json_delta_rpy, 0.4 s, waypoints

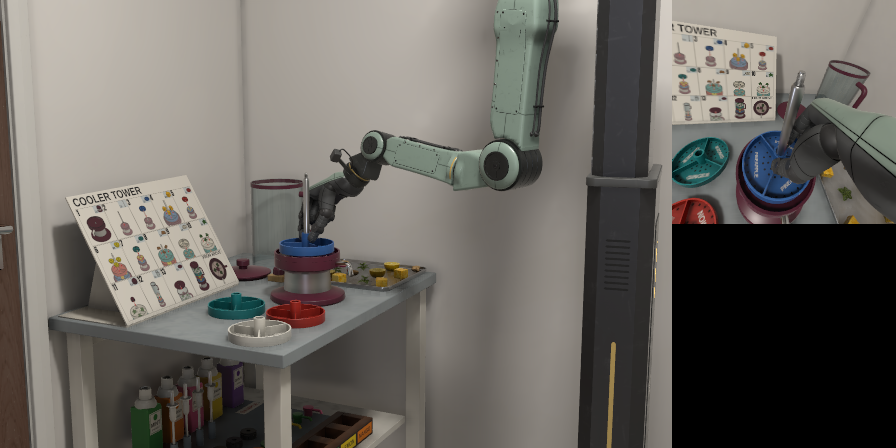R 580 -123 152, 25 34 -91, 81 -59 0, 8, tips 20 37 149, 21 75 150, 9 54 76, -13 51 67. Camera -238 1842 548, 35 -92 -17, -93 -36 -1

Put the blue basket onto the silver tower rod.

{"arm": {"position": {"x": 0.0, "y": 0.0, "z": 0.1}, "grip": 0.16, "thumb": {"thumb_x": 0.1, "thumb_y": -7.4, "thumb_z": 0.1}, "index": {"index_x": -1.1, "index_y": 6.8, "index_z": 0.1}, "middle": {"middle_x": 0.0, "middle_y": 0.0, "middle_z": 2.0}, "ring": {"ring_x": 0.0, "ring_y": -1.5, "ring_z": 4.0}}}
